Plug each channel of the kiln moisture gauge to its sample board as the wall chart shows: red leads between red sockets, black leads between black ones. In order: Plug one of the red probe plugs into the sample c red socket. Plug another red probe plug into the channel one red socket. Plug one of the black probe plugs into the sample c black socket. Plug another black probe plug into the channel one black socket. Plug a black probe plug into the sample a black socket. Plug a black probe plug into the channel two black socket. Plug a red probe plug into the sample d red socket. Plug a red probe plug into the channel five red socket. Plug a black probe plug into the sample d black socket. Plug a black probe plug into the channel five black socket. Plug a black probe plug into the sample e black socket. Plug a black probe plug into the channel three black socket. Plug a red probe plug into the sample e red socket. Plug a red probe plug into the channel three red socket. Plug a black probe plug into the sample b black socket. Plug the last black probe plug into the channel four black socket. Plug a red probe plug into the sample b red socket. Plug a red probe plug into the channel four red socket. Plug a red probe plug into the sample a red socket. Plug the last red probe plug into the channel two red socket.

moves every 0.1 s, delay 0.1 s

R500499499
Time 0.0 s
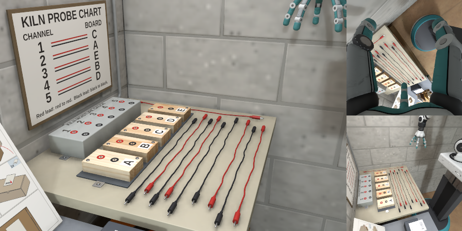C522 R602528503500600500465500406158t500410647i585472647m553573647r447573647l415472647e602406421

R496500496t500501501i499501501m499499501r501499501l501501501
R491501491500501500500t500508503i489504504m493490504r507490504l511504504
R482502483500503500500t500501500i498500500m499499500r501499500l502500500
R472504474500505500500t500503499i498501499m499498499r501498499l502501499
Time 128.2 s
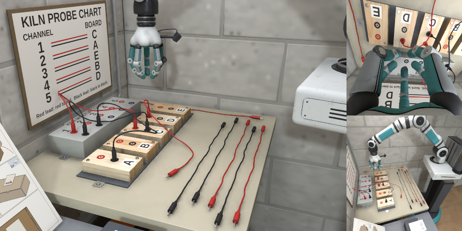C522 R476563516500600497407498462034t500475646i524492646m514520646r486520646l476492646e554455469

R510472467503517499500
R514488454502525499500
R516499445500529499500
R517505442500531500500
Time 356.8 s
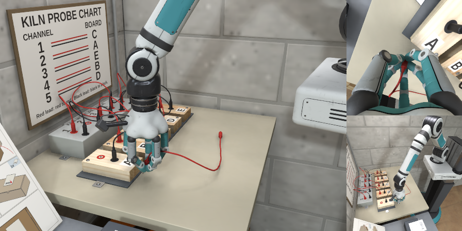C522 R478603429501600500564500577006t500489644i515495644m505510643r494507643l491496643e541460433

R490500505t498508495i499500499m493490492r506493494l508504494
R492497504500500501500t498509495l508504495
R493495503t498509495i498500499
R493495503t498509495
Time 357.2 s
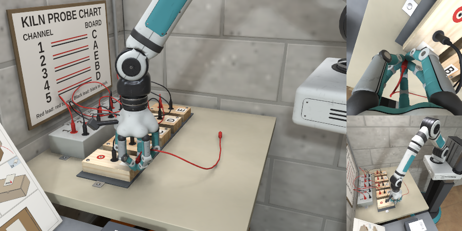C522 R473602431500600500564500577006t500488644i516495644m505511643r494507643l491496643e539461434

R494496503t498509494
R496496503t498509494
R499497502t498510495i495502498m496490495
Rt500507496i490504494
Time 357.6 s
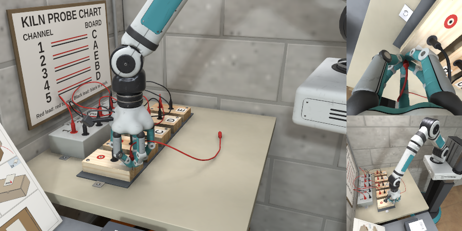C522 R471601432500600500564500577006t500489644i516494644m505511643r494507643l491496643e539462434

R501499500
hold
hold
R501495500
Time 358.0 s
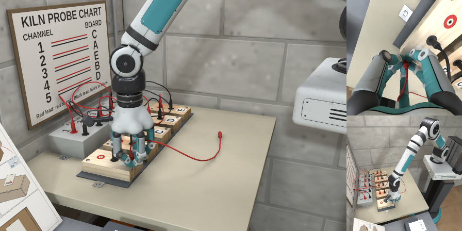C522 R471601432500600500564500577006t500489644i515495643m506511644r494507643l491496643e539462434

R501489500
R501477500500499500500t500508496m494488493r507491494l510504494
R501466501500498500500t500507496i492503495m495489493r506492494l509504494
R499453502500496500500
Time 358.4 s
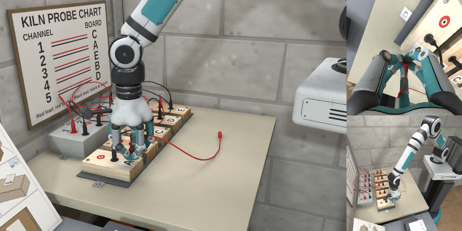C522 R471594432500600500563500578006t500489644i515495643m506511644r494507644l491496643e541459434

R497444503500494499500
R494447505500489499500t500508496i490504495m494488493r507491493l510504494
R491457507500484498500t500510494i488504493m493487491r508489491l512505492
R485474510500477497500t500511494i486505492m491485490r509488490l514506491
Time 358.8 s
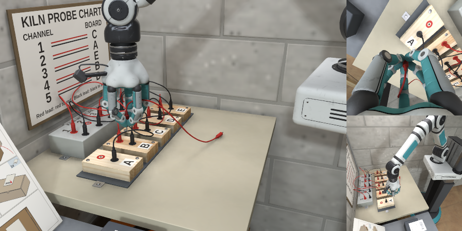C522 R468570434501600500549500587006t500489644i514495643m506511644r494507643l491496643e551450435

R480489513500469496500t500512493i485505491m491484488r510487489l515506489
R478497515500465496500
R479499515500465497500
R479499514501464497500
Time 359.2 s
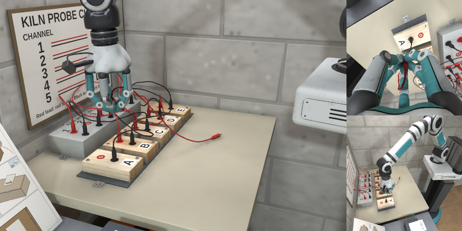C522 R460568439506600501508498600006t500489644i514495643m505511644r494507643l492497643e546454437

R479500514502464497500
R481504513502467498500
R484511512502472498500
R489525509502480499500
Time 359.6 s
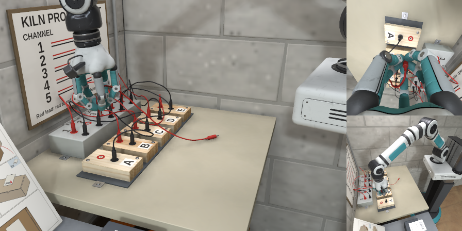C522 R450570446508599508453497588006t500489644i514495643m505511644r494507643l492497643e537464438

R494539505501488500500
R498545502501494500500
R500543501500497500500
R501531501500498501500
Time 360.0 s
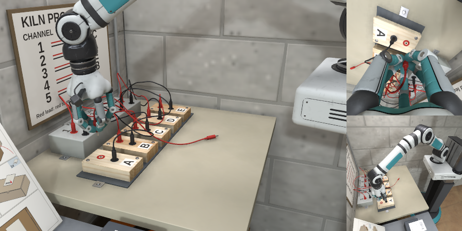C522 R447586447509599511443496582006t500489644i514495643m505511644r494507643l492497643e532472438

R501517501
R501506500t500510494i489504493m493486491r508489491l512505492
R501501500t500507496i492503495m495489493r506492494l509504494
hold
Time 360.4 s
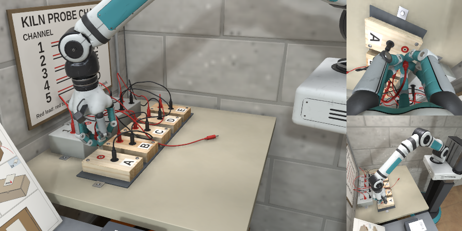C522 R447594447508599511442496581006t500489645i514495643m505511644r494507643l492496643e529477438

hold
Rm494489493
hold
R502499501
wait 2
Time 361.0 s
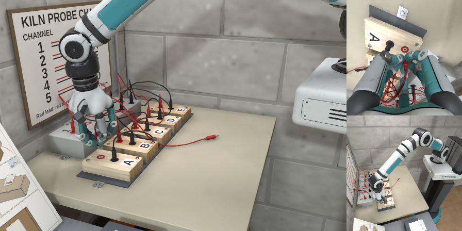C522 R447594448508599511442496581006t500489645i515495644m506511644r494507644l491496643e529476438

hold
R502499500t500513492i484506490m490483488r511486488l516506489
R503501500499500501500t500516489i480507486m487479483r513482484l520507484
R503503500498500502500i480507486l521508484
R503503500497500502500t500516489r513482484
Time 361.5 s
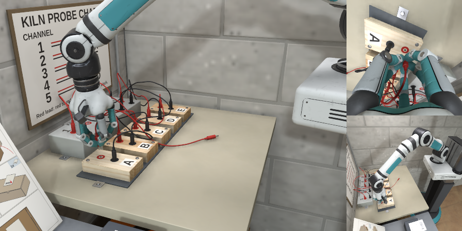C522 R448595447507599510442496581005t500489644i514495643m505511644r495507643l492496643e529476439

R503503500497500502500
R503503500498500502500
R503504500498500502500
R503504500498500502500
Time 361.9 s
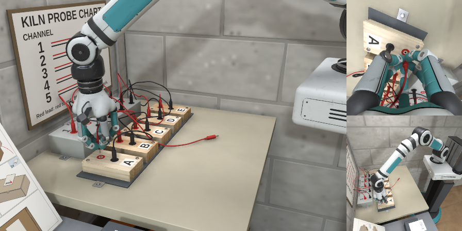C522 R448597447504600506442497582005t500489644i514495643m505511644r495507643l492497643e529475440

R502504500498500502500
R502504500
R502504500
R502504500
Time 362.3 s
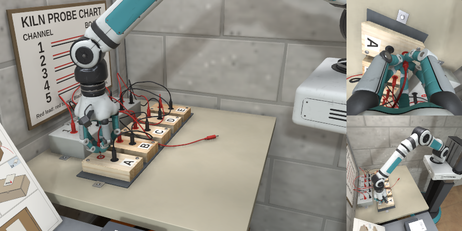C522 R449599447502600504442498582005t500489644i514495643m505511644r495507643l492497643e529476440

R502504500
R502505500t500517488i479507484m487478481r514481482l522508482
R502505500t500520486i475508481m485475477r516478478l525509479
R502506500t500522484i473509478m483473474r518476475l527510476
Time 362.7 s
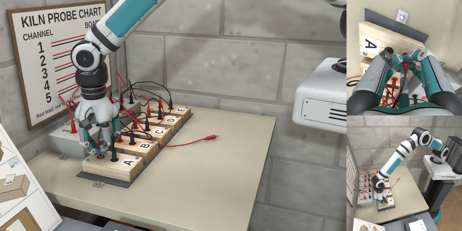C522 R448601447502600504442498582005t500489644i514495643m505510644r495507643l492497643e529476440

R502507500t500523483i472510477m482472473r519475473l528511474
R502507500
R502509500m483472473
R502510500
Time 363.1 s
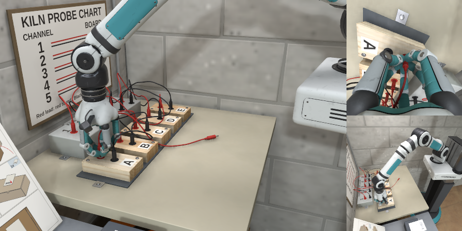C522 R448602447502600504442498582004t500490644i513495643m504510644r495507643l493497643e528478440

R502511500
R502510500
hold
R502509499
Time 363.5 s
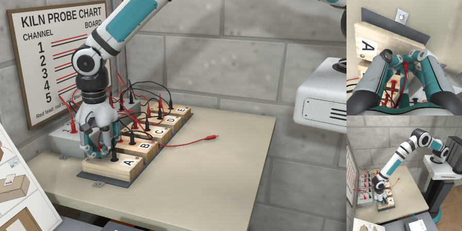C522 R448603447501600504442498582004t500490644i513495642m504511644r495507643l493497642e528478440

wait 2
R502507500t500512492i485505490m490484488r510486488l516506488
R502505500t500500501i499500500m500499500r500499500l501500500
R502502499t500499500i501500500m500501500r500501500l499500500
R502500499
Rt500499499m500499499r501499499l501500499
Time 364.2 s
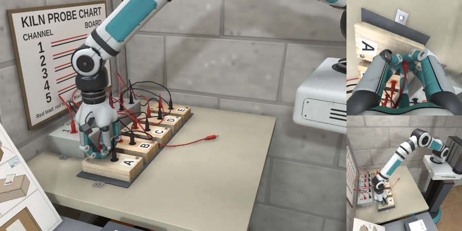C522 R448603447502600504442498582009t500488645i514495643m505513645r493509644l490496644e528478440

R502498500i501500500m500499499r500499499l500500499
R502495500t500495500i505498500m503502499r498503499l496499499
R502489500t500491501i512496502m508506501r494508501l490497501
R502476500t500491502i511496503m510508501r494509502l490497502
